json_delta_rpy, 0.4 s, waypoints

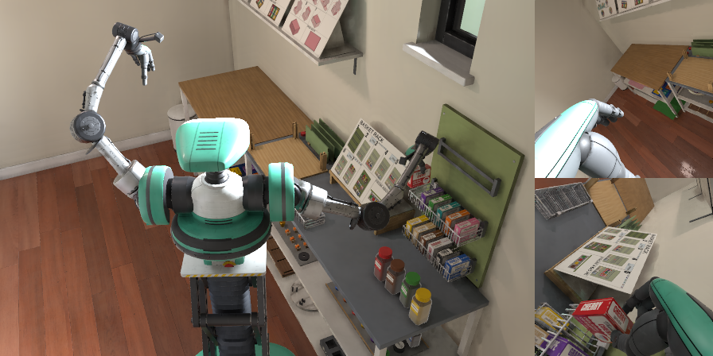R 294 -730 416, 8 -41 -91, 91 40 -10, 12, tips 15 28 124, 15 65 125, 7 45 63, -10 42 56, -22 42 51. L 393 267 793, 0 0 -100, -100 0 0, 96, tips 15 12 123, 21 -106 124, 4 -106 125, -13 -107 122, -28 -104 102. Base. Camera -1250 -210 1543, 80 3 -60, 1 -100 -4

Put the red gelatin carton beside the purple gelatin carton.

{"right": {"position": {"x": 3.1, "y": -14.3, "z": -2.6}, "rotation": {"roll": -0.5, "pitch": 0.3, "yaw": -0.4}, "grip": 0.00, "thumb": {"thumb_x": 0.9, "thumb_y": 15.3, "thumb_z": -4.4}, "index": {"index_x": 2.6, "index_y": -16.9, "index_z": -5.2}, "middle": {"middle_x": 0.0, "middle_y": -0.3, "middle_z": 0.3}, "ring": {"ring_x": -0.2, "ring_y": 0.2, "ring_z": 0.0}, "little": {"little_x": 0.3, "little_y": 0.0, "little_z": -0.1}}, "left": {"position": {"x": 0.7, "y": 0.2, "z": -0.2}}, "base": {"forward": 0.1, "left": -0.1, "turn_left": 0.0}}
